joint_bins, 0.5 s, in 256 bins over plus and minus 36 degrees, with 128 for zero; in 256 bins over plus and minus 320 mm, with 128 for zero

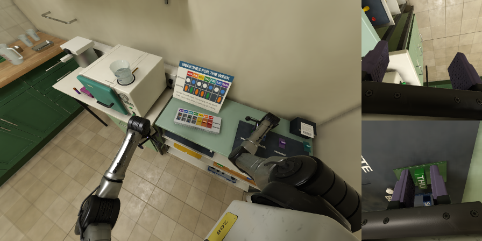R joints 10 15 88 79 -10 -94 69, 120 -692 914, 0 0 -100, 39 -92 0, 27. L joints 51 -1 -64 74 45 -100 62, 512 -76 1077, 0 0 -100, 0 100 0, 94. Torso joints 581. Base. Camera 209 -45 1714, 37 -34 -87, -67 -74 0

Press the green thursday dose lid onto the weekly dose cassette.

128 128 128 128 128 128 128 0 128 128 128 128 128 128 128 255 128 128 128 128
